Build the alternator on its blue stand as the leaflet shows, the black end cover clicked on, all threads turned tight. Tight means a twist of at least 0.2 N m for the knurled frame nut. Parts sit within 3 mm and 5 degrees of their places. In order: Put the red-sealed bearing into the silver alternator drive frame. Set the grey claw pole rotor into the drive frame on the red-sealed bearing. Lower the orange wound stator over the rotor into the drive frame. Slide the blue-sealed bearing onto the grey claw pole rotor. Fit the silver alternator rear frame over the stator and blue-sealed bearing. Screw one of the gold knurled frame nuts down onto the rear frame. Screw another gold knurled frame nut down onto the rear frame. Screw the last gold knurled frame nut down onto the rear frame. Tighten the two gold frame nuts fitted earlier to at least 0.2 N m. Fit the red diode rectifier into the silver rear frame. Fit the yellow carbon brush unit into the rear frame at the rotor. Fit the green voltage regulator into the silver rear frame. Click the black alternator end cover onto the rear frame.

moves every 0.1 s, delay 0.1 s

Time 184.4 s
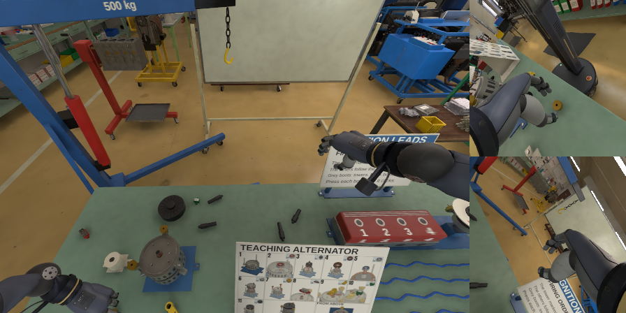C546 R571598341506592540447469579039t515520624i524574626m506574626r490540566l479539560e636553245 L400686261501600500407501536045t515483624i523423625m507423625r490460566l479461560e364578224

L499519500
L500516500
L500511500
hold
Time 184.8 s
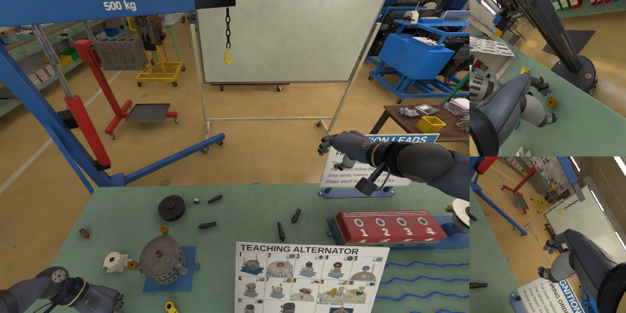C546 R571598341506592540447469579039t515520624i524574626m506574626r490540566l479539560e636553245 L400693261500600501407500536045t515483624i523423625m507423625r490460566l479461560e367585223

L500501500
L500500500
hold
Lt500495500i500504500m500504500
Li500505500m500505500
Lt500495500i500505500m500505500
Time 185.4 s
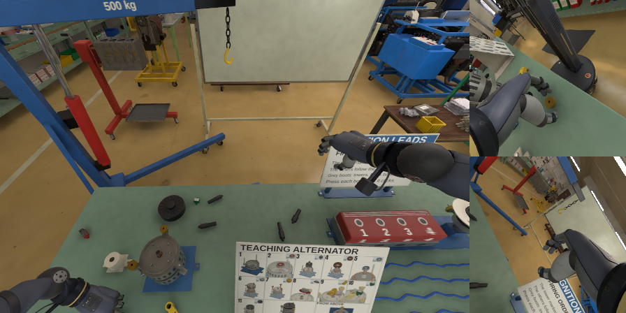C546 R571598341506592540447469579039t515520624i524574626m506574626r490540566l479539560e636553245 L400694261500600501407499536043t515483624i523424625m507424625r490460566l479461560e368587223

Lt500496500i500505500m500505500
Lt500496500i500505500m500505500
Lt500496500i500505500m500505500
Lt500496500i500505500m500505500
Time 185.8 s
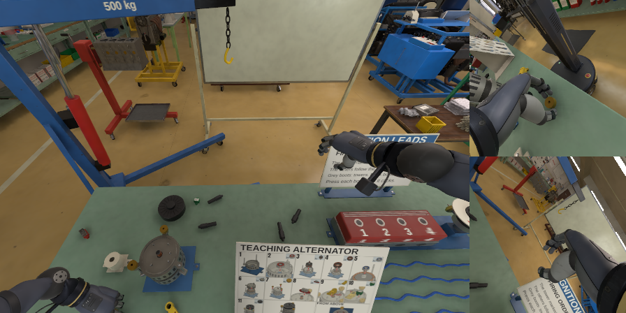C546 R571598341506592540447469579039t515520624i524574626m506574626r490540566l479539560e636553245 L400694261500600501407499536031t515477624i523431625m507431625r490460566l479461560e368587223

Lt500496500i500505500m500505500
Lt500496500i500505500m500505500
Lt500501500i500501500m500502500
Lt500493498i500503499m499502499l500500499
